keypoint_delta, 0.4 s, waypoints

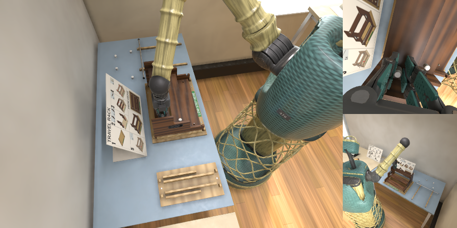R -51 841 487, -1 100 1, 98 1 17, 16. Base. Camera 1059, 0 87 49, 100 0 0

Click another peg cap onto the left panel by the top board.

R500500501486500496514500502 B500500500
